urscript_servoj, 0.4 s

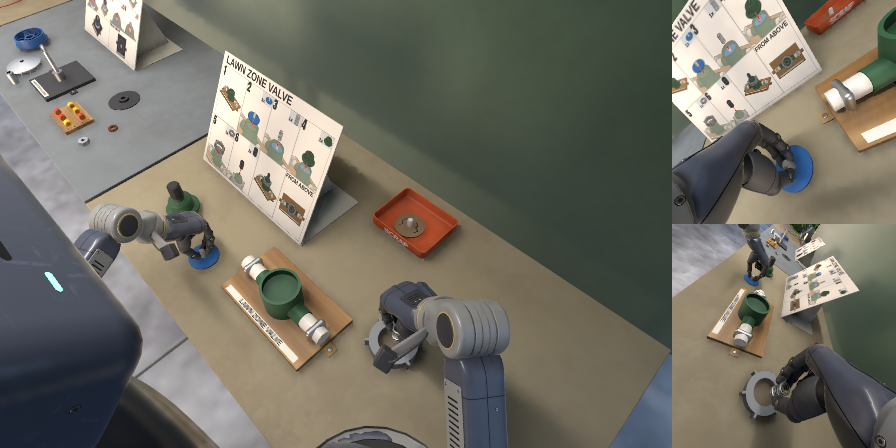R joints 70 30 -74 123 52 -92 -21, 382 -146 133, 0 0 -100, 63 78 0, 14, tips 15 31 125, 21 61 126, 4 60 126, -13 54 122, -28 56 109. L joints 96 36 -89 99 47 -63 -18, 443 340 23, 0 1 -100, -97 25 0, 7, tips 15 -35 124, 24 -58 125, 7 -56 126, -10 -40 66, -22 -39 59. Torso joints 644. Base. Camera 57 -209 831, 56 28 -78, 41 -91 -4
servoj([1.2151, 0.5217, -1.2854, 2.1384, 0.8994, -1.5984, -0.3700]) # right
rq_move(217) # right
set_thumb([0.015, 0.031, 0.125]) # right
set_index([0.021, 0.061, 0.126]) # right
set_middle([0.004, 0.060, 0.126]) # right
set_ring([-0.013, 0.054, 0.122]) # right
set_little([-0.028, 0.056, 0.109]) # right
servoj([1.6799, 0.6312, -1.5480, 1.7313, 0.8252, -1.0946, -0.3204]) # left
rq_move(236) # left
set_thumb([0.015, -0.035, 0.124]) # left
set_index([0.024, -0.058, 0.125]) # left
set_middle([0.007, -0.056, 0.126]) # left
set_ring([-0.010, -0.040, 0.066]) # left
set_little([-0.022, -0.039, 0.059]) # left
set_torso([0.644])
set_base([0.000, 0.000, 0.0000])

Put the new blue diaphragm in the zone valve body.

rq_move(254) # right
set_thumb([0.016, 0.037, 0.124]) # right
set_index([0.021, 0.056, 0.125]) # right
set_middle([0.004, 0.059, 0.125]) # right
servoj([1.6722, 0.6419, -1.5344, 1.7472, 0.8311, -1.1125, -0.3074]) # left
rq_move(255) # left
set_thumb([0.016, -0.047, 0.121]) # left
set_index([0.023, -0.054, 0.124]) # left
set_middle([0.006, -0.050, 0.123]) # left
set_ring([-0.010, -0.040, 0.060]) # left
set_little([-0.020, -0.040, 0.055]) # left
set_base([0.000, 0.000, -0.0002])
